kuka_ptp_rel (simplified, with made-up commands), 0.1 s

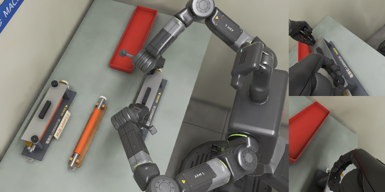R joints 128 13 -118 90 -72 106 -18, 490 -127 116, 0 0 -100, -12 -99 0, 19, tips 17 31 124, 24 63 125, 6 66 125, -10 41 57, -22 41 52. L joints 128 48 -117 105 137 -57 -56, 443 134 116, 0 1 -100, 11 99 1, 19, tips 14 -30 124, 24 -64 125, 5 -66 125, -10 -41 57, -21 -40 52. Torso joints 182. Base. Camera 219 784 1456, 16 -49 -85, -95 -33 1

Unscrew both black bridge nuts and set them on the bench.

R: PTP_REL {A1 0.60, A2 1.66, A3 0.49, A4 3.79, A5 -4.14, A6 -2.41, A7 -5.11}
R: GRIP(3.8)
R: SET_thumb({thumb_x 0.5, thumb_y -1.1, thumb_z 1.0})
R: SET_ring({ring_x -0.9, ring_y 1.0, ring_z -1.0})
L: PTP_REL {A1 3.74, A2 0.43, A3 -3.69, A4 3.61, A5 -5.71, A6 5.26, A7 12.49}
L: GRIP(3.6)
L: SET_thumb({thumb_x 0.9, thumb_y -2.1, thumb_z -1.0})
L: SET_index({index_x -1.0, index_y 2.0, index_z -0.9})
L: SET_middle({middle_x 0.0, middle_y 2.1, middle_z -0.1})
